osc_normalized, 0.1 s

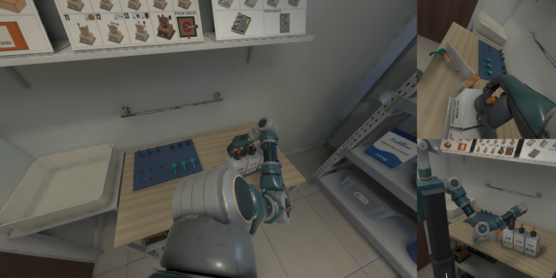R -51 -568 184, -1 0 -100, 100 -1 -1, 48, tips 15 15 124, 24 78 125, 7 78 126, -10 40 66, -22 39 59. Base. Head -84 45. Camera 55 -86 777, 7 -70 -71, -99 -10 0

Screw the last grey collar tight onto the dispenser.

[0.004, 0.001, 0.001, 0.000, 0.000, 0.000, 0.00, 0.000, 0.000, 0.000, 0.000, 0.000, 0.000, 0.000, 0.000, 0.000, 0.000, 0.000, 0.000, 0.000, 0.000, 0.000, 0.000, 0.000, 0.000, 0.000, 0.000]
